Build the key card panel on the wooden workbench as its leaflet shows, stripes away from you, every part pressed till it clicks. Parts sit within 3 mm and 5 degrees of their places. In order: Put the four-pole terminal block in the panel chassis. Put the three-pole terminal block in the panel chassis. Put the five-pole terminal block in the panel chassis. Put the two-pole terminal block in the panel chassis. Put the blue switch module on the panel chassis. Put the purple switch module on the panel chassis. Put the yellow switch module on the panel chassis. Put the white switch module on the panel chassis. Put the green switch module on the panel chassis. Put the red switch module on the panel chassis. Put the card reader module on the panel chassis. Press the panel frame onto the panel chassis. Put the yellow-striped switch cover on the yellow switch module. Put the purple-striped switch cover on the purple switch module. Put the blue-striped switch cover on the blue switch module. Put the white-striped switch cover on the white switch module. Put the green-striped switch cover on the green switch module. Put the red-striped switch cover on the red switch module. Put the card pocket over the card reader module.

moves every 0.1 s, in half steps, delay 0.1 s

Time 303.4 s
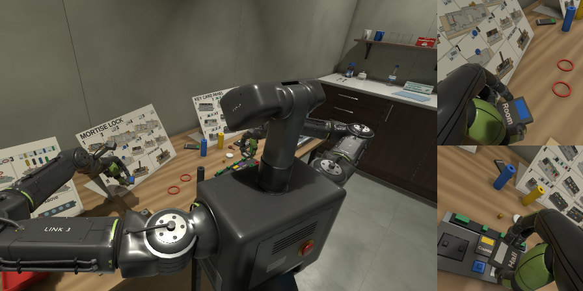C531 R544639476500600500446500584036t515523624i523573625m506573625r490542556l478542551e633595438 L430641421549585517533500406022t516479624i515428625m506455562r490457556l478458551e407592315

R510492510502506500500 L555498542500464500500t501483496i503518495e500480551
R505494503 L558500543500462500500t500490498i502511498e498502560
L561498547500460500500t500491498i501509498e499518574
L566498556500456500500t500488498i501511498e506522601
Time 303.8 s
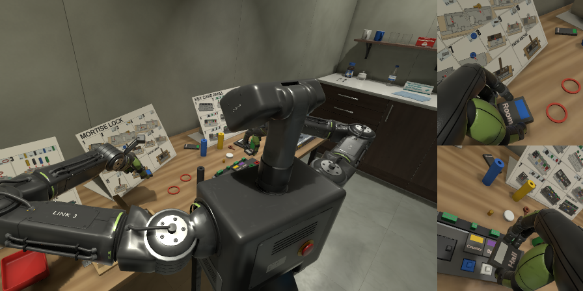C531 R546638478500600500449500586036t515523624i523573625m506573625r490542556l478542551e634595437 L442641431543586529557499418022t516479624i515428625m506455562r490457556l478458551e407591329

L576500564502448500500t501485497i502514497e523514634
R502498498 L583500569502444500500t501483497i502516497e544500654
L586498570502444500500t501481496i503518496e567494662
L586500570500444500500t501480495i503521494e589496657
